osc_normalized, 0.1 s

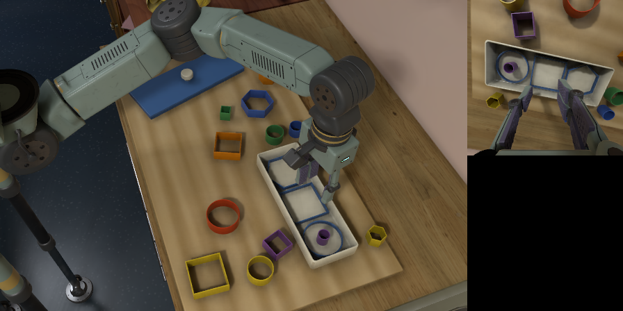R 715 -262 990, 0 -1 -100, -24 97 -1, 46. Base. Camera 402 -672 1727, 21 56 -80, 94 -34 1

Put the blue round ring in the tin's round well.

[0.029, 0.124, 0.001, 0.000, 0.000, 0.000, 0.24, 0.000, 0.000, 0.000]
